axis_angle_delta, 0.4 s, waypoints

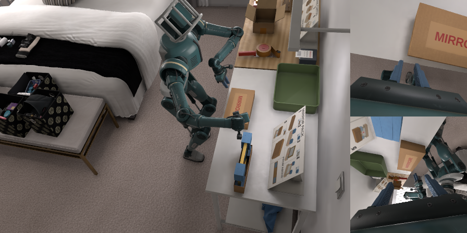R 459 -402 1077, -11 71 -70, -91 -36 -22, 82. L 315 10 879, 37 -1 -93, -3 -100 0, 30. Base. Camera 635 -1440 2491, -29 55 -78, 95 27 -17

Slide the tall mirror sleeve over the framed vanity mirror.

right position: 0.0 0.0 0.0
left position: 2.9 0.0 -7.3; rotation: 0.70 0.23 0.67 0.8
base: 0.0 0.0 0.0
